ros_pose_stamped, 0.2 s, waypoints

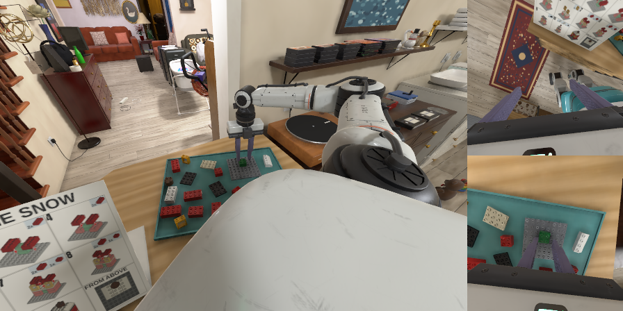R 348 -572 62, 0 -1 -100, -75 -66 1, 36. L 269 258 382, 0 0 -100, 0 -100 0, 128. Base. Head -60 40. Camera 112 -74 533, 38 -66 -65, -87 -50 0
right_pose: {position: {x: 0.3482, y: -0.5717, z: 0.0621}, orientation: {x: 0.911, y: -0.412, z: 0.000, w: 0.004}}
right_gripper: {position: 0.0363}
left_pose: {position: {x: 0.2689, y: 0.2584, z: 0.3823}, orientation: {x: 1.000, y: 0.000, z: 0.000, w: 0.000}}
left_gripper: {position: 0.1280}
base: {forward: 0.0000, left: 0.0000, turn_left: 0.000}
head: {pan: -1.051, tilt: 0.701}

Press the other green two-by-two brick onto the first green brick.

right_pose: {position: {x: 0.3112, y: -0.5576, z: 0.0732}, orientation: {x: 0.911, y: -0.412, z: -0.002, w: 0.004}}
right_gripper: {position: 0.0393}
left_pose: {position: {x: 0.2685, y: 0.2587, z: 0.3820}, orientation: {x: 1.000, y: 0.000, z: 0.000, w: 0.000}}
base: {forward: -0.0002, left: 0.0000, turn_left: 0.000}
head: {pan: -1.049, tilt: 0.701}
